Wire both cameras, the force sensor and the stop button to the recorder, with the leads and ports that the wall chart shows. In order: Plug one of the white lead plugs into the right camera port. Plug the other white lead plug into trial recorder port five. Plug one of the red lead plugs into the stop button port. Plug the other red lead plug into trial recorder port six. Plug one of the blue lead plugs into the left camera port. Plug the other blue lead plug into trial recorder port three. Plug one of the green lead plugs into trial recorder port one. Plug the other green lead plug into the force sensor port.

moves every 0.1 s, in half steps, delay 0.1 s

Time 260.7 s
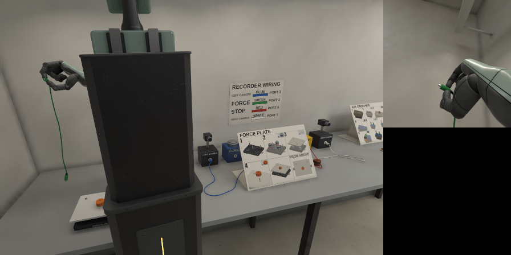C520 R353518448424531444455411512001t523540628i525567630m508554576r486552568e421612463

hold
hold
hold
hold
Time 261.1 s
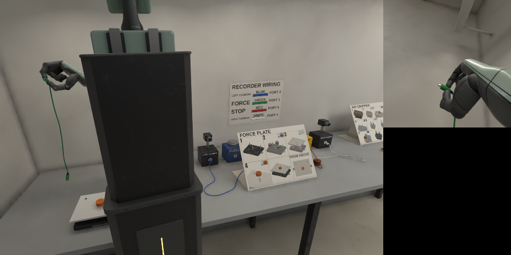C520 R353518448424531444455411512001t523540628i525567630m508554576r486552568e421612463

hold
hold
hold
hold
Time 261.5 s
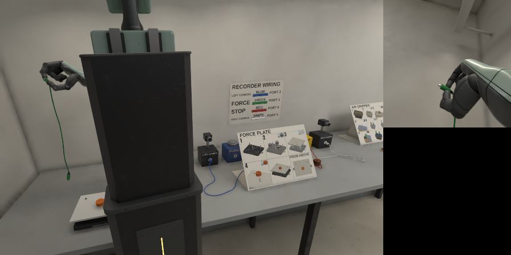C520 R353518448424531444455411512001t523540628i525567630m508554576r486552568e421612463

hold
hold
hold
hold
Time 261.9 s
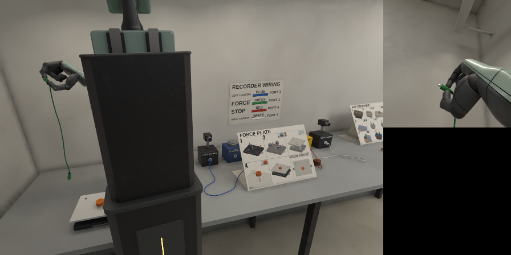C520 R353518448424531444455411512001t523540628i525567630m508554576r486552568e421612463

hold
hold
hold
hold
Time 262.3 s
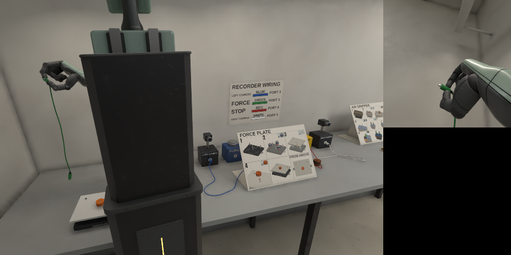C520 R353518448424531444455411512001t523540628i525567630m508554576r486552568e421612463

hold
hold
hold
hold
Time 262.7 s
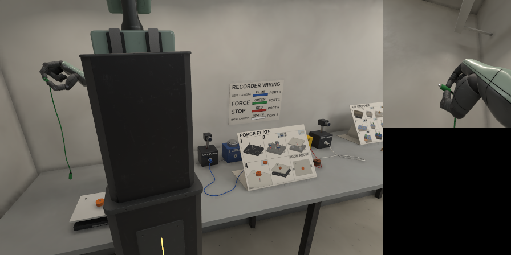C520 R353518448424531444455411512001t523540628i525567630m508554576r486552568e421612463

hold
hold
hold
R512500505501500498500
R527500508504498495500
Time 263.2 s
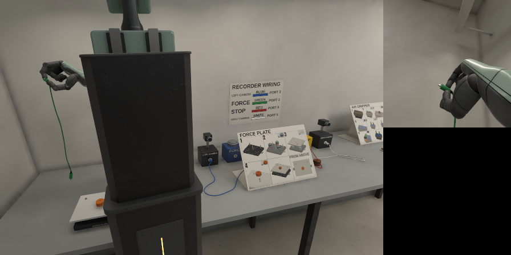C520 R353518448424531444455411511001t523540628i525567630m508554576r486552568e421612463

R548498515506498490500
R568498522507498485500
R587498528509498484500
R599500530511498481500
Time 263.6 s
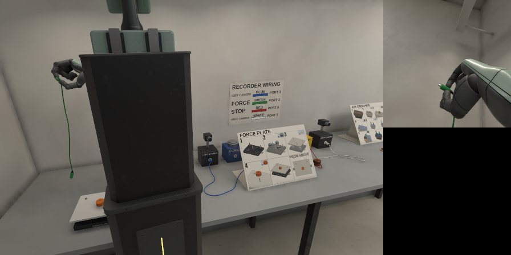C520 R365518452427540444448415507001t523540628i525567630m508554576r486552568e426608471

R604500530510500479500
R604502530508504478500
R604504527507508477500
R602504525507510477500
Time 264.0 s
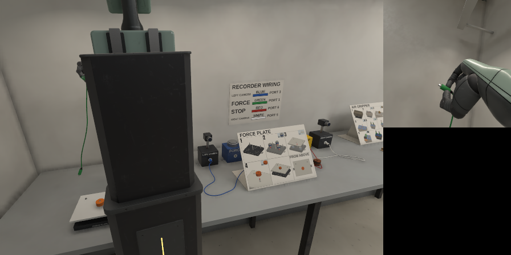C520 R388519459433554450436423503001t523540628i525567630m508554576r486552568e442600486

R601506524506514478500
R600508526503518479500
R597510523500520482500
R594510520502524483500
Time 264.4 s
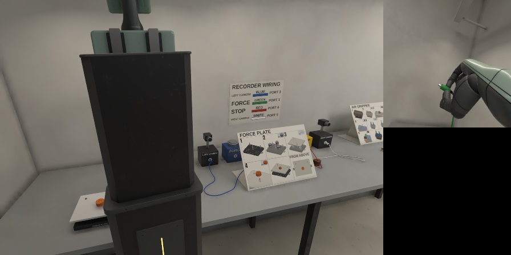C520 R413522465436566461425435512001t523540628i525567630m508554576r486552568e473591494

R591514521500526484500
R591514521499528486500
R589516519499532486500
R586518519499534489500
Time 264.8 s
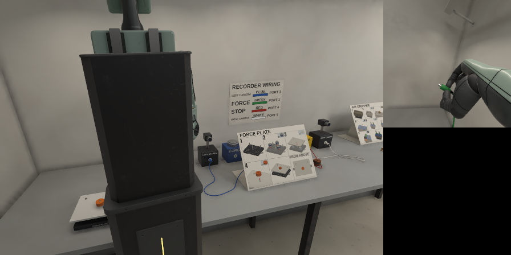C520 R431525470436572474423442527001t523540628i525567630m508554576r486552568e492589489

R584520520498534490500
R582522518499536492500
R579524519499536492500t501507497i502492496
R576524519498536493500
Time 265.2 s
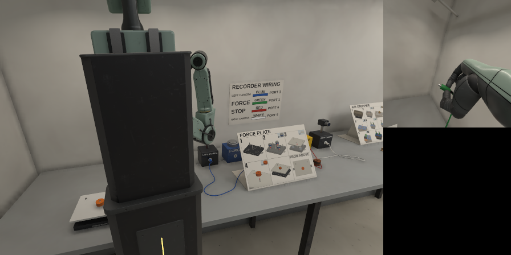C520 R449530474436576491430447548001t523540628i525567630m508554576r486552568e511589475

R575526520500536494500
R575528520501536496500
R574528519500536494500
R571530519500536494500
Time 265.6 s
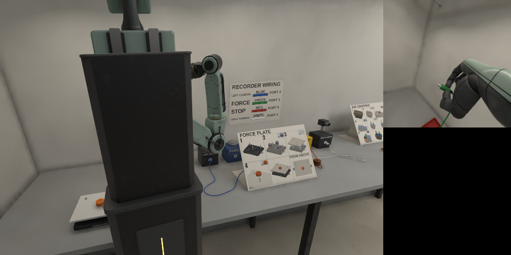C520 R466536479438578508445449566001t523540628i526567630m508554576r486552568e520593460

R571532522501538496500
R571534522501538496500
R569536521501536496500
R568536522500536497500
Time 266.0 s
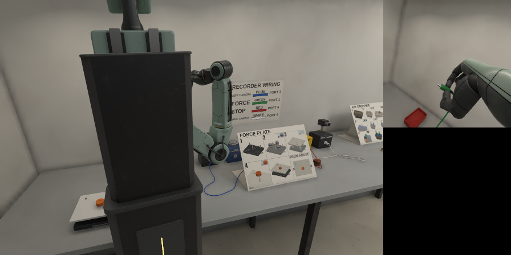C520 R484544485445579526466450580001t523540628i526567630m508554576r486552568e521601444

R568538525498538496500
R568540525500538494500
R567542526500538494500
R567544526497538495500
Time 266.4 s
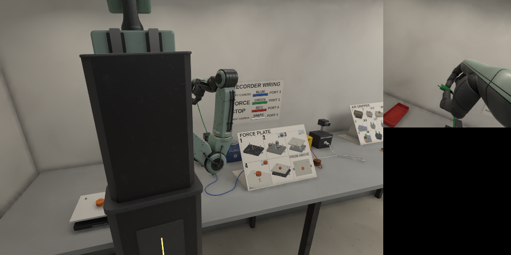C520 R500553491456581539489451587001t523540628i526567630m508554576r486552568e517607437

R567546526495538493500
R566546528495538493500
R564546530492536493500
R564548530490536494500
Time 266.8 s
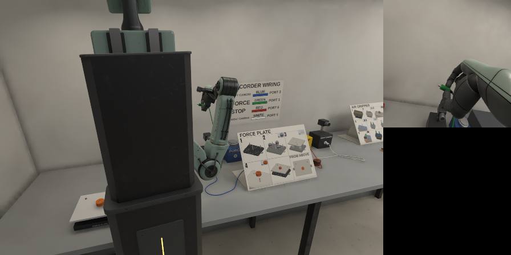C520 R514562496469583546509455589001t523540628i526567630m508554576r486552568e512611435

R563550531490536494500
R563550531487536494500
R562550530484534494500
R559550530482534493500
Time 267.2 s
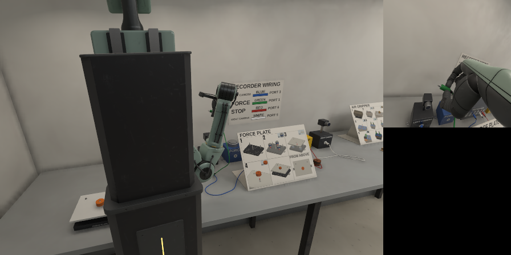C520 R529573503483588543531463588001t523540628i526567630m508554576r486552568e506615437

R553546530484532494500
R546540527487528494500
R534532519488520495500
R522520511491514495500
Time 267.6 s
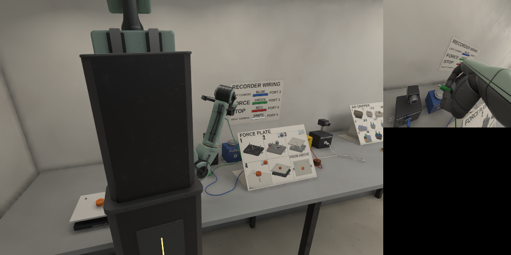C520 R540583508493593535549472583001t523540628i526567630m508554576r486552568e501616441

R512510508495508496500
hold
hold
hold
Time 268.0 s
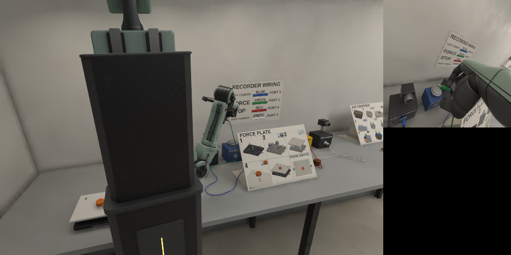C520 R543585509497594533552474581001t523540628i526567630m508554576r486552568e500616442

hold
hold
hold
hold
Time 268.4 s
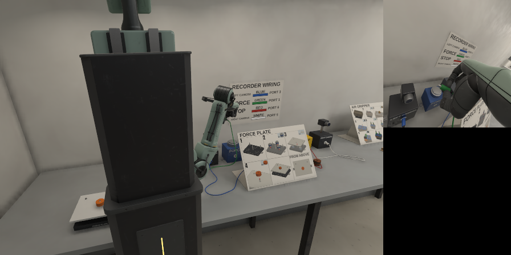C520 R543585509497594533552474581001t523540628i526567630m508554576r486552568e500616442

hold
hold
hold
hold
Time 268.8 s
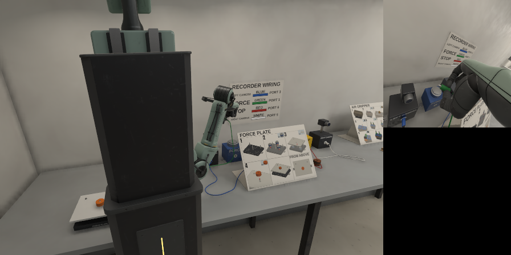C520 R543585509497594533552474581001t523540628i526567630m508554576r486552568e500616442

hold
hold
hold
hold
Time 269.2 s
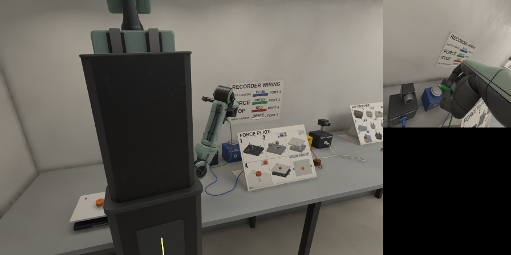C520 R543585509497594533552474581001t523540628i526567630m508554576r486552568e500616442

hold
hold
hold
hold
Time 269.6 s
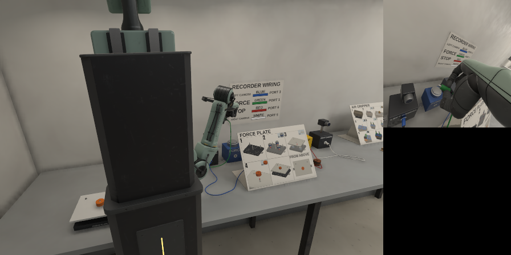C520 R543585509497594533552474581001t523540628i526567630m508554576r486552568e500616442

hold
hold
hold
hold
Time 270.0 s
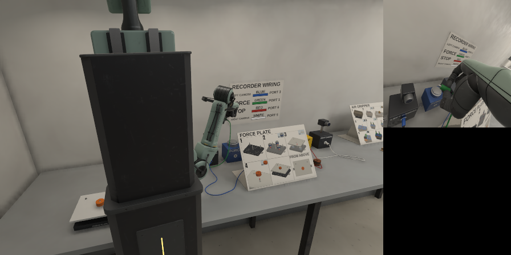C520 R543585509497594533552474581001t523540628i526567630m508554576r486552568e500616442

hold
hold
hold
hold
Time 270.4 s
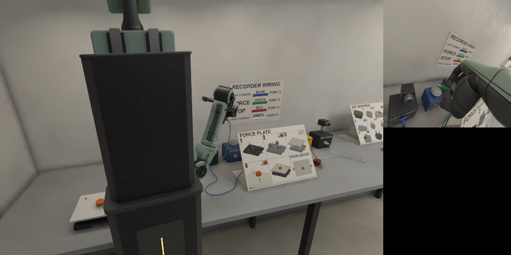C520 R543585509497594533552474581001t523540628i526567630m508554576r486552568e500616442

hold
Rt502507498i501492495
hold
hold
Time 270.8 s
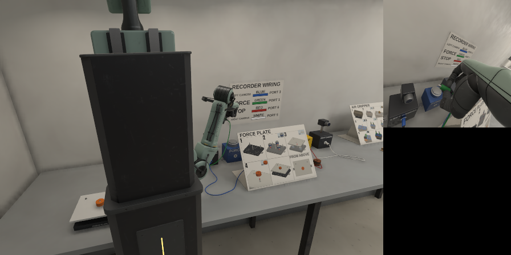C520 R543585509497594533552474581001t523540628i526566630m508554576r486552568e500616442

hold
hold
hold
hold
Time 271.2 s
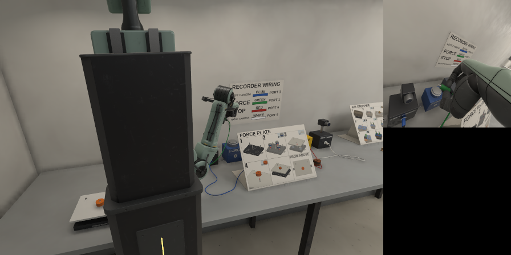C520 R543585509497594533552474581001t523539629i526566630m508554576r486552568e500616442

hold
hold
hold
hold
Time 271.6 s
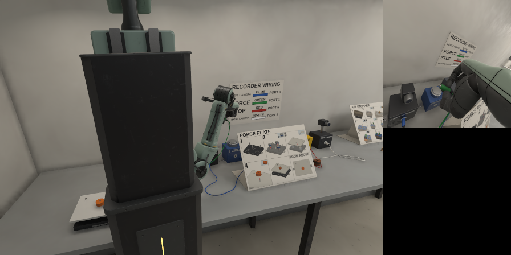C520 R543585509497594533552474581001t523539629i526566630m508554576r486552568e500616442

hold
hold
hold
hold
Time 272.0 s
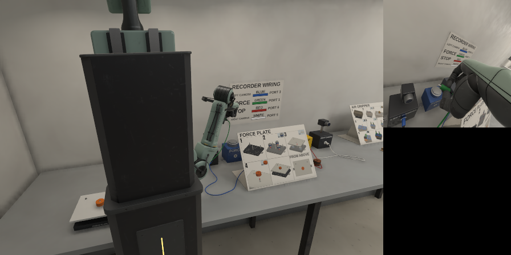C520 R543585509497594533552474581001t523539629i526566630m508554576r486552568e500616442

hold
hold
hold
hold
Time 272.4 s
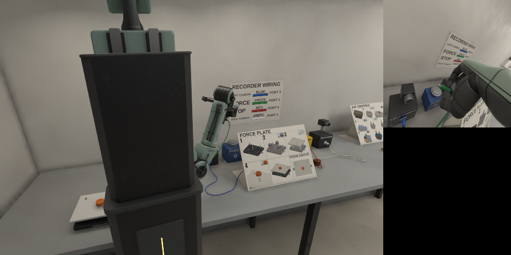C520 R543585509497594533552474581001t523539629i526566630m508554576r486552568e500616442

hold
Rt502508497i501493497
hold
hold
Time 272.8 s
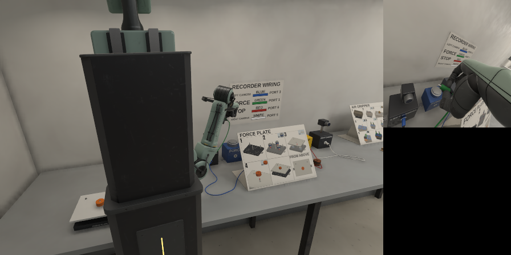C520 R543585509497594533552474581001t523539629i526566630m508554576r486552568e500616442

hold
hold
hold
hold
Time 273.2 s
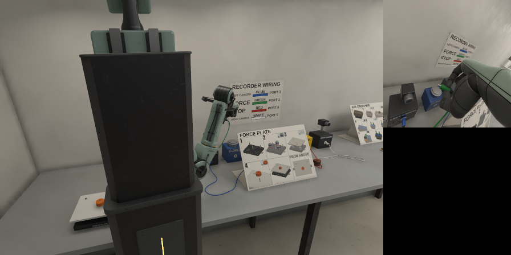C520 R543585509497594533552474581001t524539629i526566630m508554576r486552568e500616442

hold
hold
R507506504497504500500
R515514507496508499500
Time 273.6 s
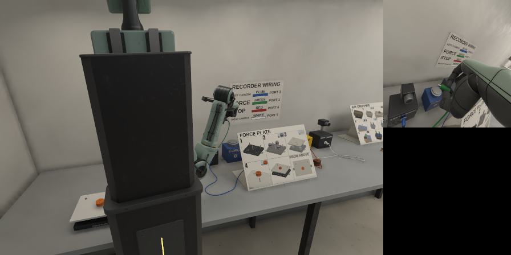C520 R543585509497594533552474581001t524539629i526566630m508554576r486552568e500616442

R526526512493514499500
R538538517489520498500
R548546524484526497500
R553552527483530496500
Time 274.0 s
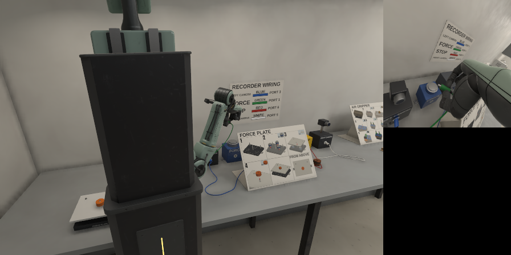C520 R550592512501597526562479576001t524539629i526566630m508554576r486552568e498617444

R557556529481530494500
R556558527482530493500
R557558526484532491500
R557560526484532488500
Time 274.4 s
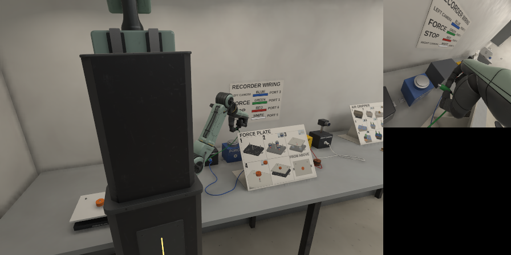C520 R563605517508599511577487562001t524539629i526566630m508554576r486552568e495616449

R560562526485530487500
R560564523486530485500
R562570520490532484500
R563572515493530483500
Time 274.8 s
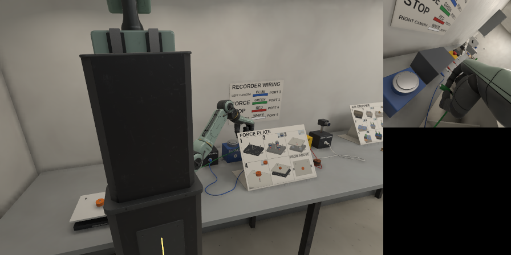C520 R577619522516599497589487544001t524540629i526566630m508554576r486552568e494615454

R562572511497526482500
R560568507503524481500
R557564505509518484500
R554558505515512486500
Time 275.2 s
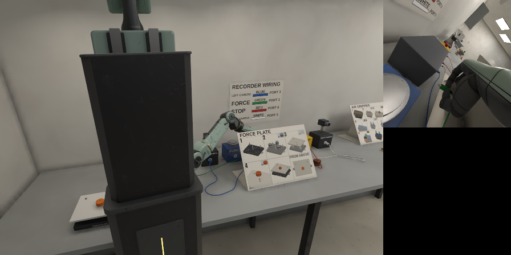C520 R590635524526596492594477526001t524540629i526566630m508554576r486552568e493614456

R549554508519508490500
R543552511524502494500
R537546516525496495500
R529540515521494497500
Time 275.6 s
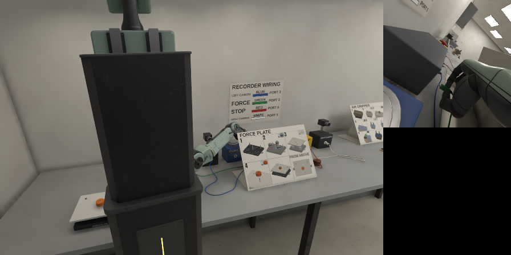C520 R601647526530595504593469518001t524540629i526566630m508554576r486552568e495614454

R521528513517496499500
R513516509513496498500
R506506505507498498500
hold
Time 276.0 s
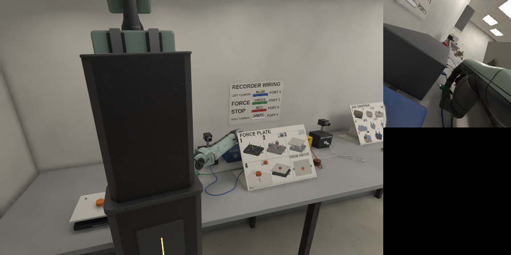C520 R605652529531594515592466518001t524540629i526566630m508554576r486552568e497614453

hold
hold
hold
hold
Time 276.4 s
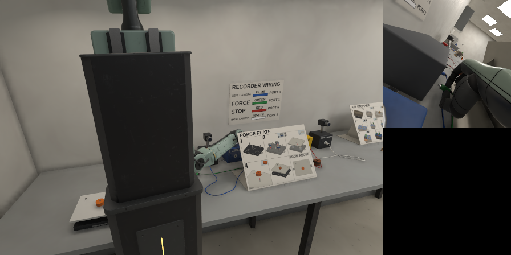C520 R605652529531594515592466518001t524540629i526566630m508554576r486552568e497614453

hold
hold
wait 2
R502504501500498500500
R505506504
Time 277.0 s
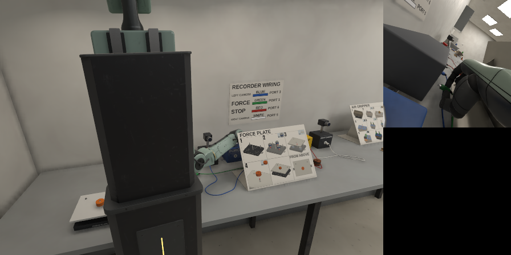C520 R605652529531594515592466518001t524540629i526566630m508554576r486552568e497614453

R508508507500498500500
R511508509499496502500
R506506508
R503504505
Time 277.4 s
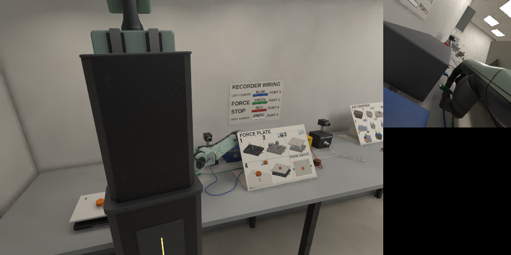C520 R607654531530594515592467520001t524540629i526566630m508554576r486552568e499612454

R502502504t501509496i500493496
hold
hold
hold
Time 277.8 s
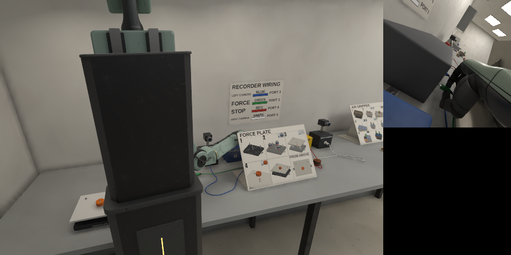C520 R607655532530594515592467520001t524540628i525566630m508554576r486552568e499612454

hold
hold
R499498502
R499498504
R498498509
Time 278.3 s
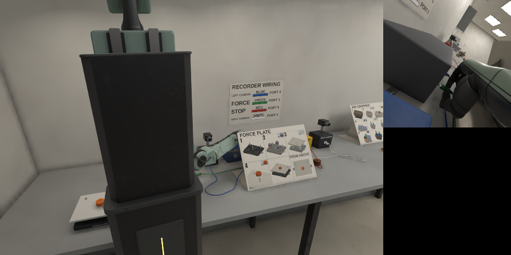C520 R607655532530594515592467520001t523540628i525566630m508554576r486552568e499612454

R496500510
hold
R499500502
hold
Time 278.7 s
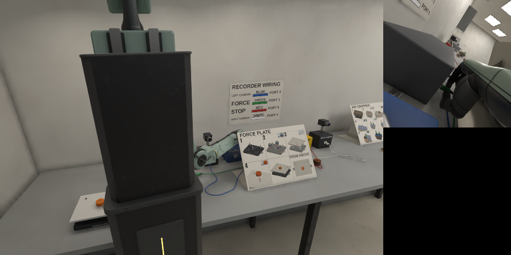C520 R607655533530594515592467520001t523540628i525566630m508554576r486552568e499611455

hold
Rt502513494i502489494m500500501r500499500
R500500503t502517492i503486492
R499500504t502517491
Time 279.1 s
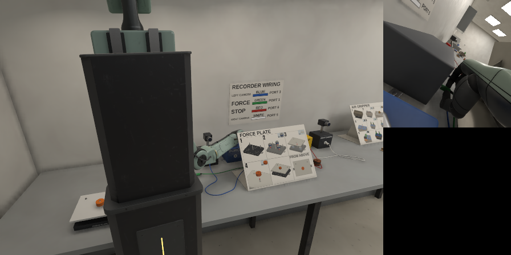C520 R607655533530594515592467520001t523540628i525566630m508554576r486552568e499611455

R498500506502504501500t503518491i503484491m500500499
R495500509502506501500
R495500512503508500500r500501500
R494500513504508501500
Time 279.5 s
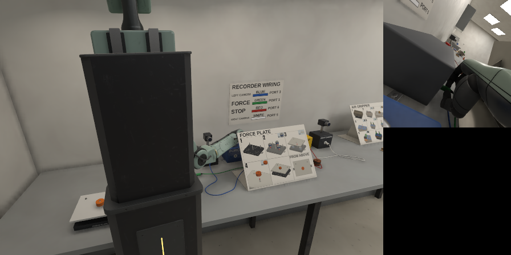C520 R607655534530594515593467518000t522541628i526567630m508554576r486551568e500611456

R493500515503508503500
R490500518502508501500
R489502522503508500500
R487502524502506501500
